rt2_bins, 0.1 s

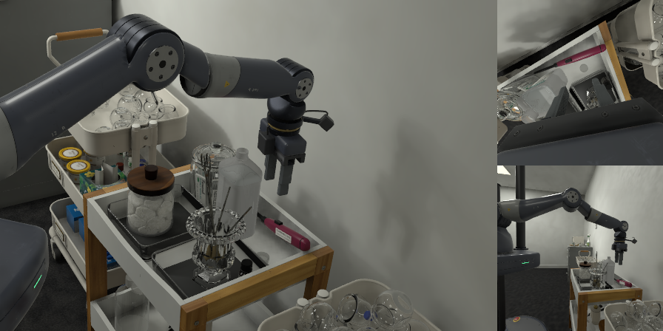R 472 526 780, 0 0 -100, 61 -79 0, 48. Camera 596 -644 1515, -13 85 -51, 97 21 10

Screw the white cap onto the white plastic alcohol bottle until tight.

0 128 129 113 128 128 128 143
